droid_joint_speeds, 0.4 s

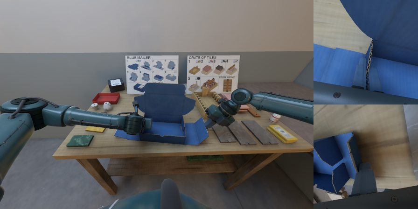R joints 93 53 -103 95 114 -64 33, 479 -191 50, -3 45 -89, 0 -89 -45, 0. L joints 82 38 -104 118 29 -75 94, 509 119 27, 71 0 -70, 0 -100 0, 2. Torso joints 332. Base. Head 6 37. Camera 115 8 454, 79 8 -60, 10 -99 0

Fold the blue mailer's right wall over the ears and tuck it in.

[0.06, -0.21, -0.17, 0.02, -0.31, -0.01, 0.30, 1.00, 0.00, 0.00, 0.00, 0.00, 0.00, 0.00, 0.00, 1.00, 0.000, 0.000, 0.000, 0.000, 0.00, 0.00]
